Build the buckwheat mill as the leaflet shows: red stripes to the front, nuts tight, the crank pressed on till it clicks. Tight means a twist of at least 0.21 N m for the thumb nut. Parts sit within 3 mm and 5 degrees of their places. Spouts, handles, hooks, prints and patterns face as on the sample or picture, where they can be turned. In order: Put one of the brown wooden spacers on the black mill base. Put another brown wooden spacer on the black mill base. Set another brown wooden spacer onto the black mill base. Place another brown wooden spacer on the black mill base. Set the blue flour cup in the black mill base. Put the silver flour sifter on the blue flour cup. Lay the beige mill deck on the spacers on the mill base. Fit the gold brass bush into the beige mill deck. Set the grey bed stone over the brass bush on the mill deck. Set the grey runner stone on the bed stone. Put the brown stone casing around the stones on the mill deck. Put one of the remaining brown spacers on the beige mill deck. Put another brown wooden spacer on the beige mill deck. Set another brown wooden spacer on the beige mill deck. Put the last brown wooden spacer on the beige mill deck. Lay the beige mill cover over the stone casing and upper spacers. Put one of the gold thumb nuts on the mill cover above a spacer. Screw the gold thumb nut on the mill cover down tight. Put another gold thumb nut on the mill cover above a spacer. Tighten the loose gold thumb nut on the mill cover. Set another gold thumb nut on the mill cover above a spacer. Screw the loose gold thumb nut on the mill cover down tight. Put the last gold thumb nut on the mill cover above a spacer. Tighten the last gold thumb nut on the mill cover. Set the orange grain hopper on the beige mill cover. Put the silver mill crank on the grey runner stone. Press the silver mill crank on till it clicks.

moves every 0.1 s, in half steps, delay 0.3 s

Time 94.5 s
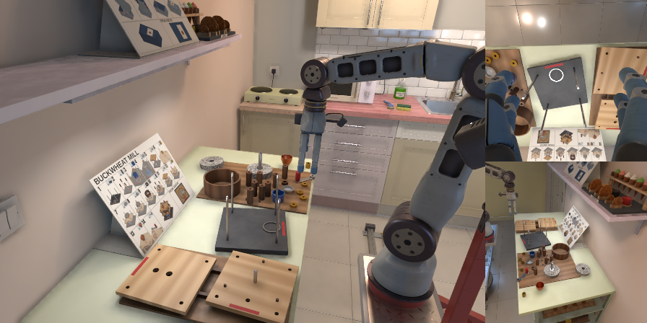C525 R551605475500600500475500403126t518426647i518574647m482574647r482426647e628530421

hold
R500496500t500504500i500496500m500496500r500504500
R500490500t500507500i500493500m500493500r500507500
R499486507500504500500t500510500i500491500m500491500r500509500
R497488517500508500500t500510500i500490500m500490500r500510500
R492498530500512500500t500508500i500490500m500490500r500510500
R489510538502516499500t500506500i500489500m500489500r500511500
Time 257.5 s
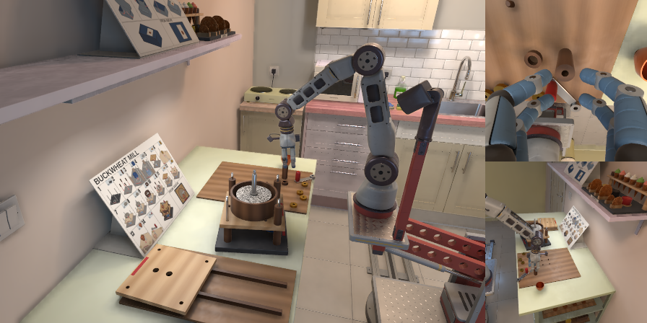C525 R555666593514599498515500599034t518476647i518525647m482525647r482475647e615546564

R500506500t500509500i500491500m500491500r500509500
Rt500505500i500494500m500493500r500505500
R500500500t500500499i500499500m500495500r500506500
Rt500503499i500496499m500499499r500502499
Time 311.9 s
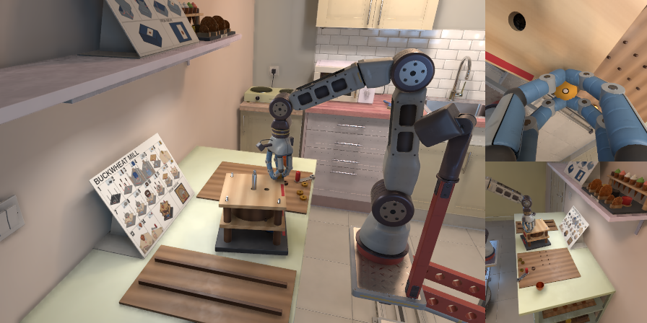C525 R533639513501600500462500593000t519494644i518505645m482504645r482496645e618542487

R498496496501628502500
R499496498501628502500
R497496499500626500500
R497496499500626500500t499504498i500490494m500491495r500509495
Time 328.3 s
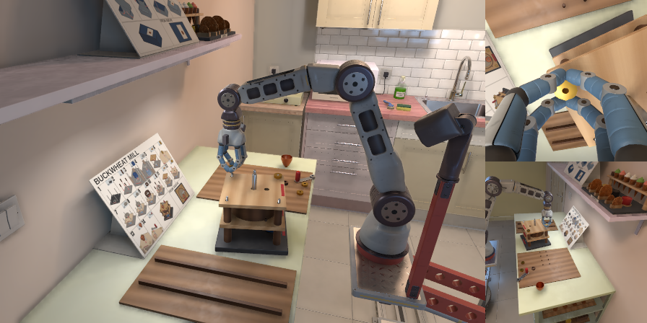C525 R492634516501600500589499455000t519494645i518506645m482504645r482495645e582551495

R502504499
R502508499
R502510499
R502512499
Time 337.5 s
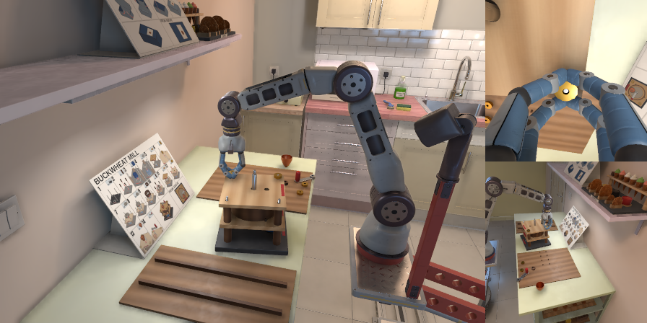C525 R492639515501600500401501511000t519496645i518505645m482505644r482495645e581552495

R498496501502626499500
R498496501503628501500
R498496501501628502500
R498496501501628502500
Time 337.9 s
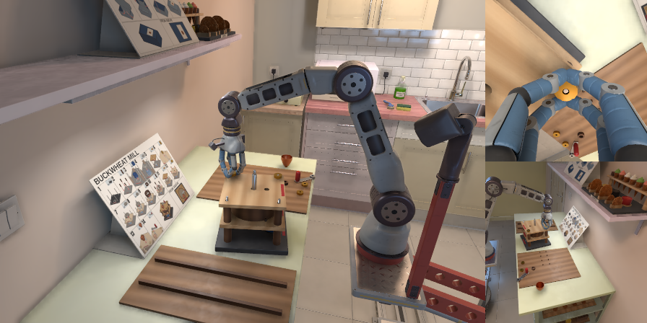C525 R492640515501600499446501584000t519496645i518505645m482505644r482495645e581552495

R498496501500628500500
R498496501500628500500
R498496501500628500500m500485493
R498496501500626500500t499505497i500490495m500491496r500510495
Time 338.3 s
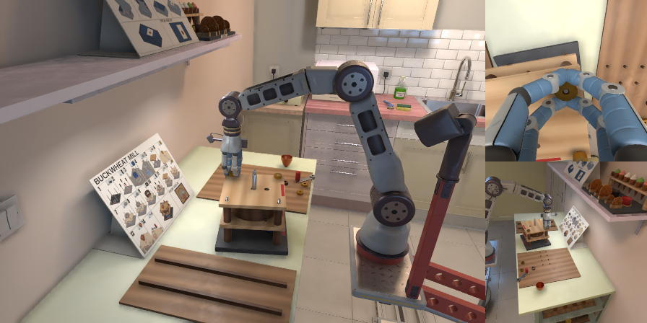C525 R493640515500600500532500595000t519497645i518505645m482505644r482495645e582551495

R498496501502618499500t499494500i500503499m500503500r500497499
R498496501502578499500t499487501i500511501m500510501r500488501
R498496501500532500500t499486501i500512501m500511501r500487501
Rt499489501i500512501m500511502r500487502
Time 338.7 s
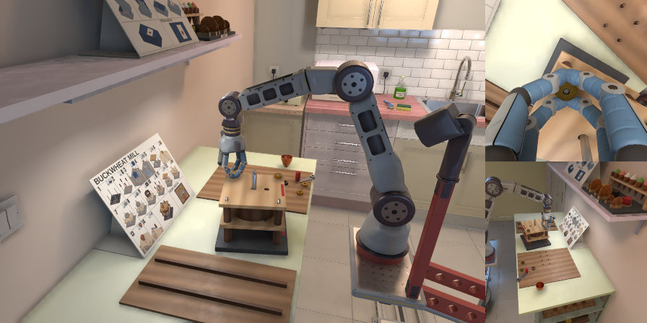C525 R492640515500600499594500534000t519497645i518505645m482506645r482496645e582551495

Rt500496501i500507501r500494501
R500500500500492500500t500500501i500501500m500502500r500499500
R500500500500450500500t500501500m500499500r500501500
R500500500500404500500
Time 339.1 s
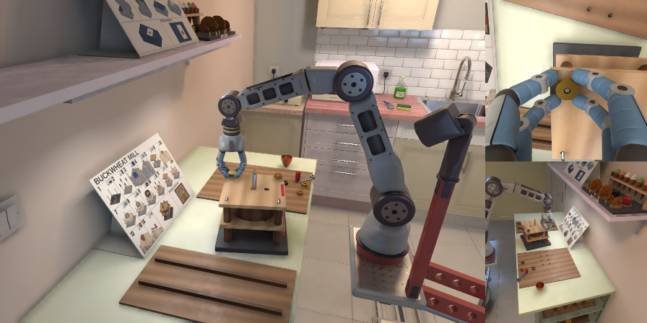C525 R492639516500600500600500500019t518482646i518517646m482517646r482483646e582551495

R500502500500380500500
R500502500500374500500
R500500500500372500500
R500500500500372500500
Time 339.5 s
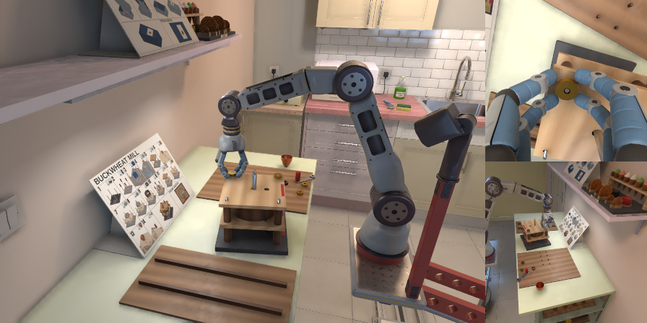C525 R492639516500600500595500533021t518482647i518518646m482518647r482482647e582551495

R500500500500374500500
R500500500500374500500
R500500500500372500500
R500500500500372500500
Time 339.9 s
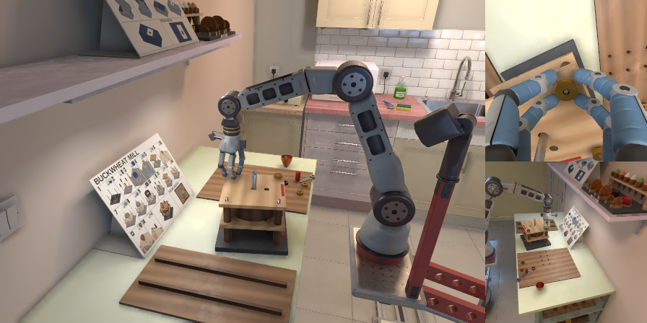C525 R492639516500600500534500594020t518482647i518518646m482518647r482482647e581551495

R500500500500372500500
R500500500500374500500
R500500500499374498500
R500500500499374498500
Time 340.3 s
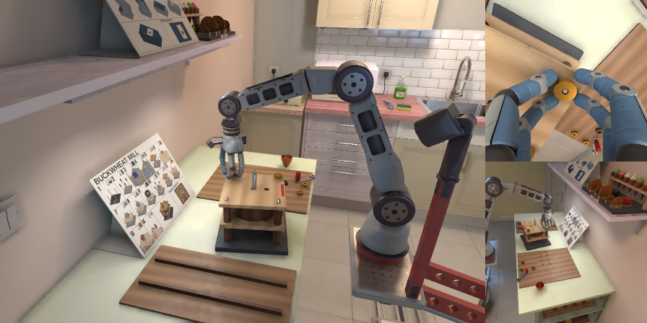C525 R492639516500600500448500585020t518482647i518518646m482518647r482482647e582551495

R500500500498372501500
R500500500498372501500
R500500500500372500500
R500500500500374500500
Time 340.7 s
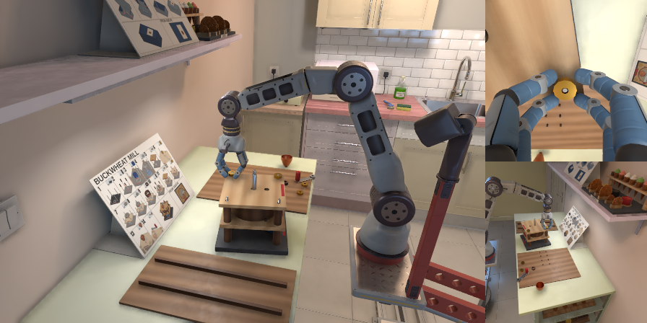C525 R492639516501600500401501513020t518482647i518518646m482518647r482482647e581552495

R500498500500374500500
R500500500500372500500
R500500500500372500500
R500500500500372500500
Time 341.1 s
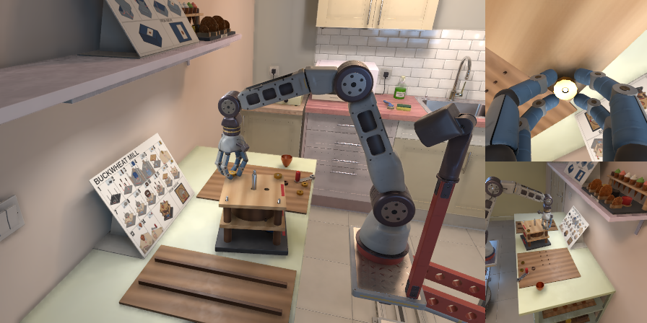C525 R492639515500600500428500431020t518482647i518518646m482518647r482482647e582551495

R500500500500374500500
R500500500500374500500t500502500i500499500m500498500r500502500
R500500500500372500500t500505500i500495500m500495500r500505500
R500500500500380500500m500495500
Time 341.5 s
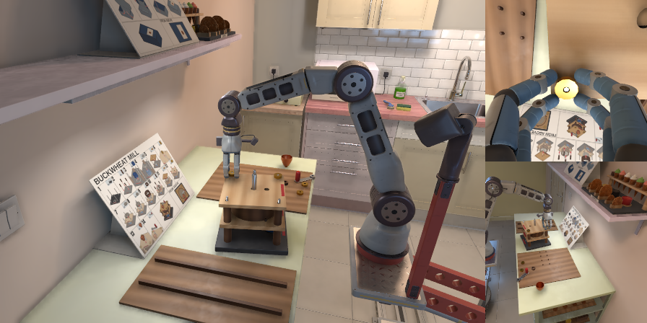C525 R492639516500600500509500400020t518482647i518518646m482518647r482482647e582551495

R500500500500422500500t500505500i500495500m500495500r500505500
Rt500505500i500495500m500495500r500505500
Rt500505500i500495500m500501500r500505500
R500500500500500500500t500501500i500499500m500501500r500505500
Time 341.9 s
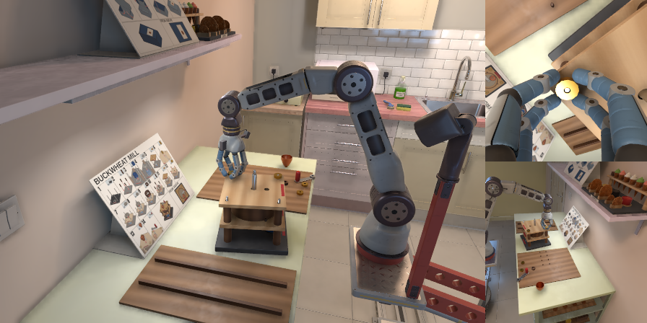C525 R492639516501600500582499443013t518486647i518515646m482514647r482486647e581552495

Rr500505500
R500500500500508500500t500502499i500497499m500497499r500502499
R500500500500550500500t500508497i500489496m500490496r500508496
R500500500500596500500t500512495i500483493m500484493r500513493
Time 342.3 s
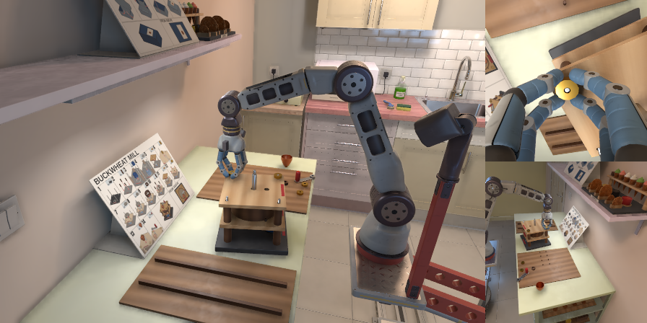C525 R492639516501600500589499455007t518490647i518512647m482513647r482491647e581551495

R500500500500622500500i500486494r500513494
R500498500500626500500t500509496i500486493m500487494r500513494
R500498500500626500500t500510495i500484492m500485493r500515492
R497498499500626500500t500511494i500483491m500484492r500516491
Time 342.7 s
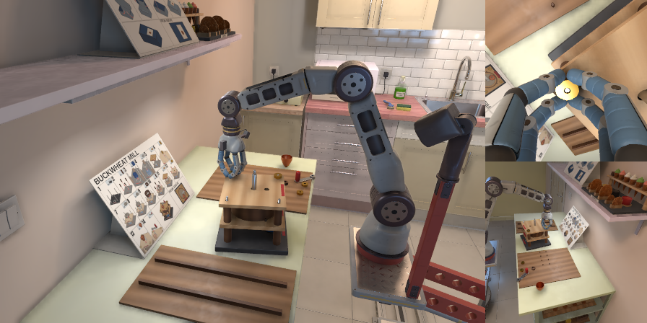C525 R492639516501600500570499429000t519493646i518508646m482509645r482495645e581552495

R497498499500628500500
R497498499500628500500t499510495m500485493
R498496501500628500500
R498496501502628499500
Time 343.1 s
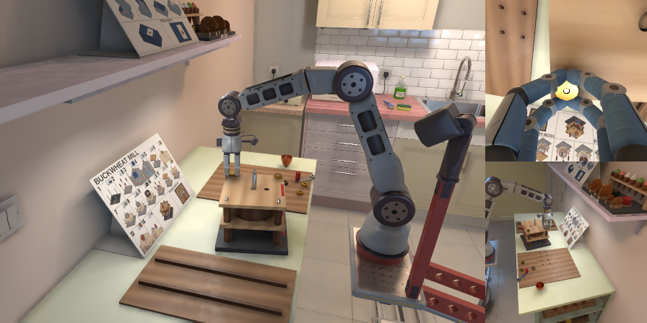C525 R492639516501600499489500401000t519495645i518506645m482506644r482496645e581552495

R498496501502628499500
R498496501501626502500
R498496501501626502500
R498496501500628500500
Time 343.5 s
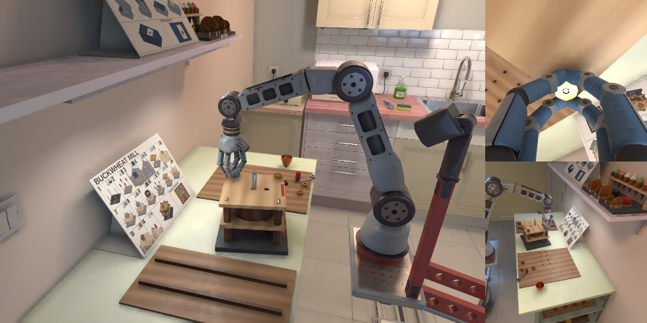C525 R492639515501600499415501447000t519496645i518505645m482505644r482496645e581552495

R498496501500628500500
R498496501500628500500
R498496501501628502500
R497496499501628502500
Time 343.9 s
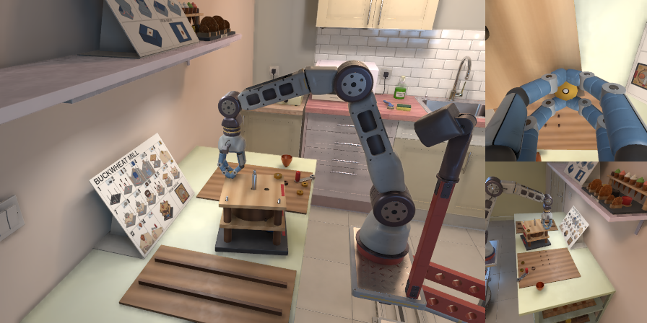C525 R492639516501600500405501532000t519496645i518505645m482505644r482496645e581552495

R497496499500626500500
R498496501500626500500
R498496501500628500500
R498496501502628499500
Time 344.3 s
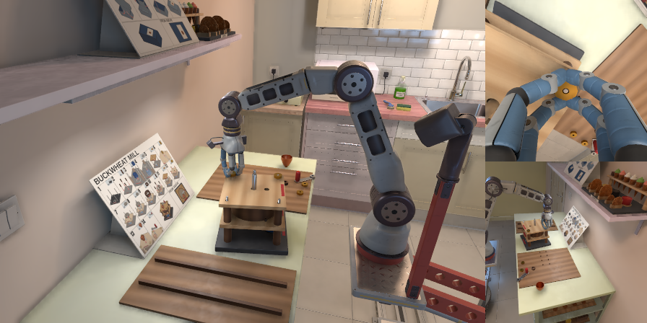C525 R493640516500600500467500594000t519496645i518505645m482505644r482496645e582551495

R498496501502628499500
R498496501503626501500r500516492
R498496501501626502500t499504498i500491496m500492496r500509495
R498496501501620502500t499494501i500503500m500503500r500497500
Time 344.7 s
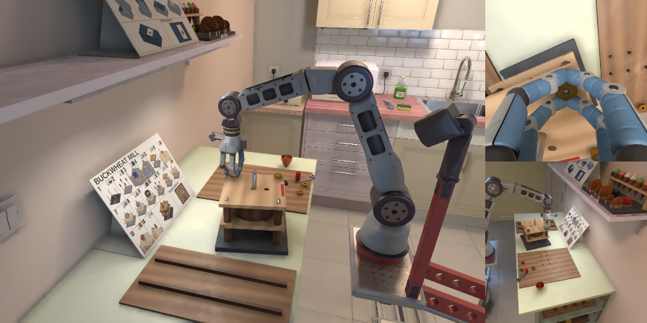C525 R493640515501600499552500585000t519496645i518505645m482505644r482496645e581552495

R498496501500578500500t499488502i500511502m500511502r500488502
R498496501500532500500t499487502i500512502m500512502r500487502
Rt499490501i500512501m500512502r500487501
Rt500497500r500493500
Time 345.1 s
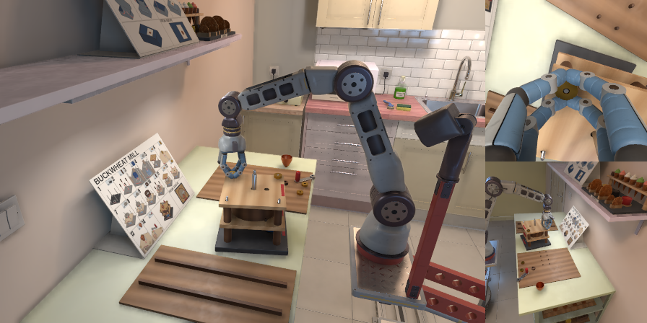C525 R492640515500600500599500514000t519494645i518506645m482507645r482495645e582551495

R500500500500492500500i500501500m500501500r500499500
R500500500500450500500
R500500500500404500500
R500502500500378500500
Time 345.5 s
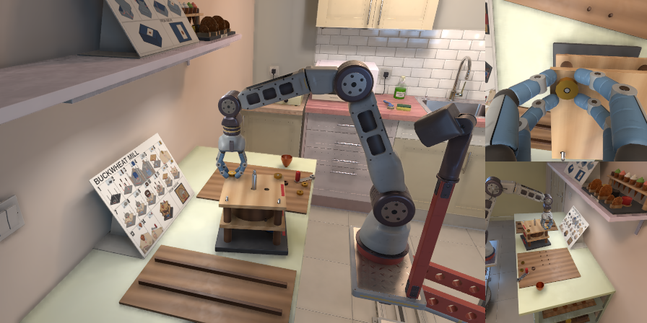C525 R492639516500600500600500500022t518481647i518519647m482519647r482481646e582551495

R500502500500374500500m500499500
R500500500500374500500
R500498500500372500500
R500500500500372500500
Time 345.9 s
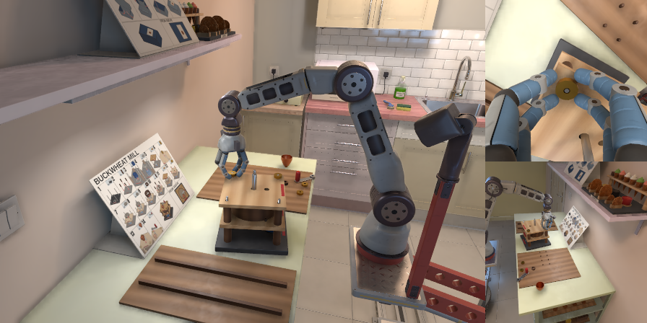C525 R492639516500600500585500553020t518482647i518518647m482518647r482482647e582551495

R500500500500372500500
R500500500500374500500
R500500500500374500500
R500500500500372500500
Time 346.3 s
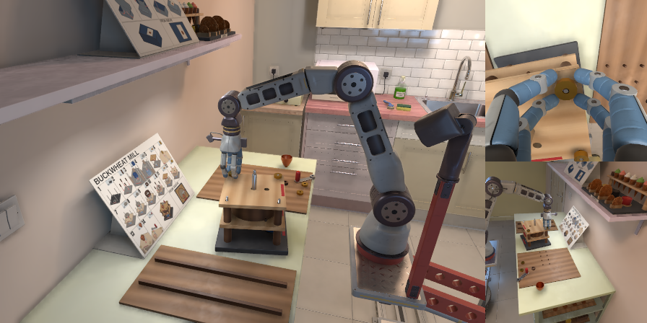C525 R492639516500600500512500599020t518482647i518518647m482518647r482482647e582551495

R500500500500372500500
R500500500499372498500
R500500500499374498500
R500500500498374501500
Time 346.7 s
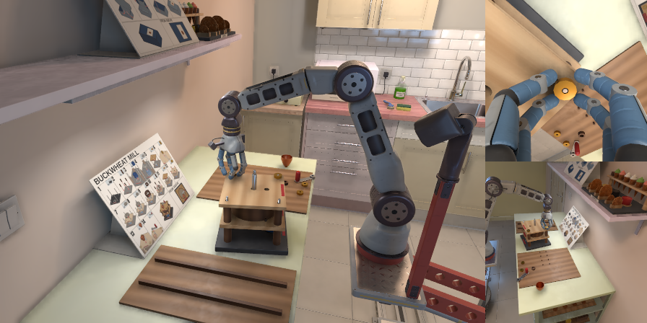C525 R492639516500600500430500572020t518482647i518518647m482518647r482482647e582551495

R500500500498372501500
R500500500500372500500
R500500500500372500500
R500500500500374500500
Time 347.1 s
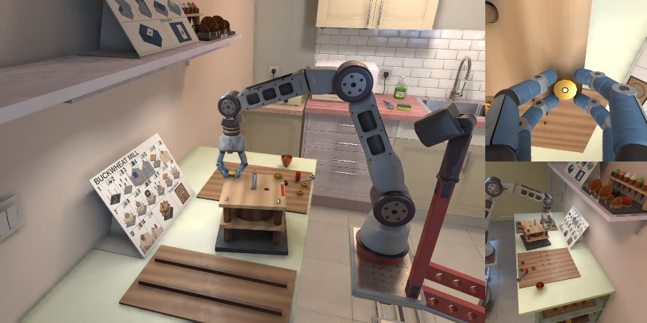C525 R492639515500600500400500491020t518482647i518518647m482518647r482482647e582551495

R500500500500374500500
R500500500500372500500
R500500500500372500500
R500500500500374500500
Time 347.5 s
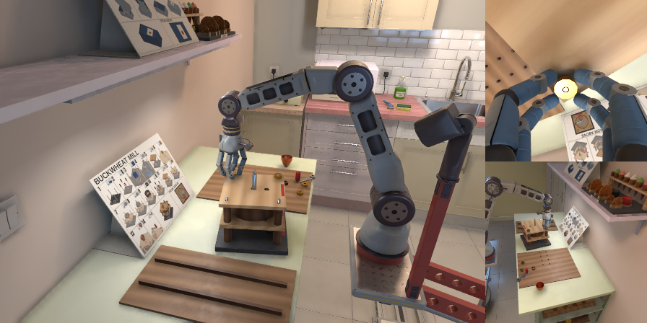C525 R492639516500600500445500416020t518482647i518518647m482518647r482482647e582551495

R500500500500374500500t500502500i500498500m500498500r500502500
R500500500500372500500t500505500i500495500m500495500r500505500
R500500500500380500500t500505500i500495500m500495500r500505500
R500500500500422500500t500505500i500495500m500495500r500505500
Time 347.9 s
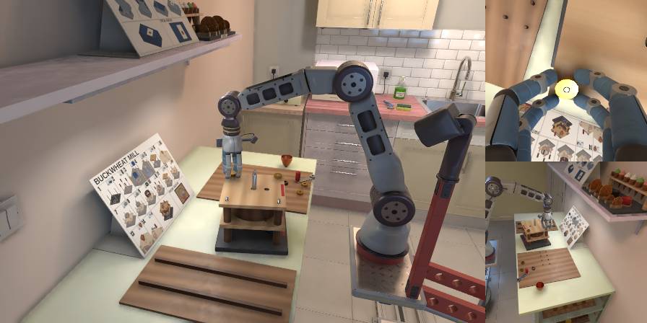C525 R492639516501600500531500405020t518482647i518518647m482518647r482482647e581551495

Rt500505500i500495500m500495500r500505500
Rt500505500i500495500m500500499r500505500
R500500500500500500500t500501500i500499500m500501500r500505500
Rt500499500r500505500
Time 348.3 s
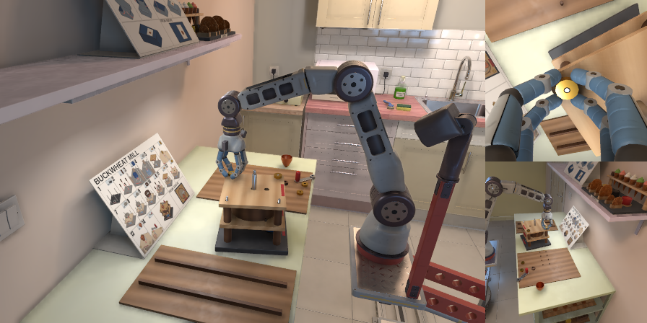C525 R492639516501600500589499454010t518487647i518513647m482513647r482487647e581551495

R500500500500508500500t500504498i500494497m500495498r500504498
R500500500500550500500t500509496i500486494m500488495r500510495
R500500500500596500500t500512495i500483493m500484493r500513493
R500498500500622500500i500484493r500513493
